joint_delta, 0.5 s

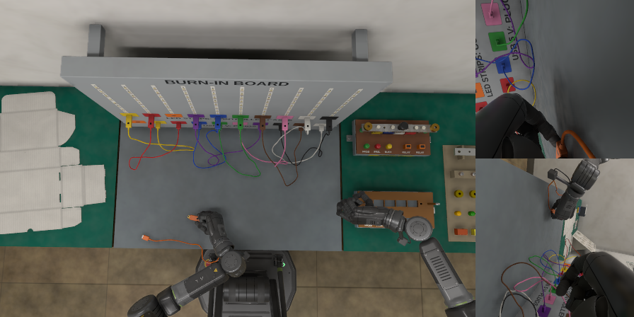R joints 10 75 -30 103 135 -45 -150, 410 -294 163, 73 34 -59, -43 90 0, 16, tips 17 25 106, 17 69 108, 7 44 74, -10 40 66, -21 39 60. L joints 3 21 -59 107 -48 -95 26, 325 187 11, 16 79 -59, -98 19 -1, 4, tips 15 -34 124, 16 -61 125, 7 -44 66, -10 -40 59, -21 -41 53. Torso joints 383. Base. Camera 383 61 1275, 13 -1 -99, 1 -100 1

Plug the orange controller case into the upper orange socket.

R500500500500500500500501m500500500r500500500l501500501 L509500519599503444410496t502485495i503515495m500499496r499499498l500499498
